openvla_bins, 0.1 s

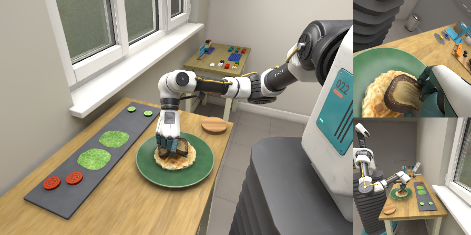R -12 110 788, -2 83 56, -3 56 -83, 26, tips 16 19 107, 16 76 107, 6 43 73, -10 41 64, -21 40 58. Base. Camera 582, 2 -82 -57

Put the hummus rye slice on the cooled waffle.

128 128 128 128 128 128 89 128 122 136 126 136 137 128 128 128 128 128 128 128 128 128 128 128 128
